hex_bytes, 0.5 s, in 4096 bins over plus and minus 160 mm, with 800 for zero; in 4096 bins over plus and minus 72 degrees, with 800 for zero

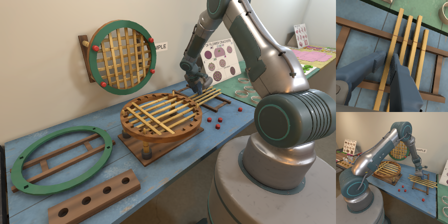R 200 482 985, 37 87 33, 67 -1 -74, 18. Base. Camera 516, 0 54 84, 100 0 0

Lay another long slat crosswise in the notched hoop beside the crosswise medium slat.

7D37EF84D7FF8067FFCDD800800800
